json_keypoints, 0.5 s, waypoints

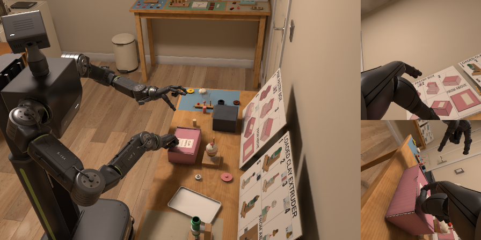R 525 35 59, 49 7 -87, 28 93 24, 0, tips 27 66 79, 24 94 101, 5 34 54, -8 32 49, -18 32 46. L 526 222 187, 83 -33 -45, -51 -11 -85, 81, tips 12 10 103, 20 -86 105, 6 -90 105, -8 -33 56, -18 -33 50. Base. Camera 737 -993 1029, -14 78 -61, 99 14 -4
{"right": {"points": [466.5, 26.2, 162.8, 522.7, 25.6, 56.3, 528.3, 44.3, 61.0], "thumb": [27.1, 65.6, 79.3], "index": [24.0, 94.0, 101.0], "middle": [4.5, 34.1, 53.7], "ring": [-7.9, 31.6, 49.3], "little": [-18.2, 31.8, 46.1]}, "left": {"points": [426.2, 260.9, 241.1, 500.0, 216.1, 143.8, 551.3, 227.0, 229.6], "thumb": [12.3, 10.3, 103.3], "index": [19.7, -86.0, 105.3], "middle": [5.7, -89.7, 105.4], "ring": [-8.2, -33.4, 55.6], "little": [-18.2, -32.8, 49.8]}, "base": [0.0, 0.0, 0.000]}

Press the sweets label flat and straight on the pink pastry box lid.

{"right": {"points": [466.8, 27.2, 187.2, 522.3, 25.1, 80.4, 527.9, 43.8, 84.8], "thumb": [27.0, 65.7, 79.3], "index": [27.2, 84.9, 104.4], "middle": [4.5, 34.1, 53.6], "ring": [-7.9, 31.6, 49.2], "little": [-18.1, 31.8, 46.1]}, "left": {"points": [426.4, 260.6, 240.8, 500.2, 215.8, 143.4, 551.5, 226.7, 229.2], "thumb": [12.4, 9.8, 103.5], "index": [19.8, -88.1, 104.8], "middle": [5.6, -89.0, 105.3], "little": [-17.9, -32.8, 49.2]}}
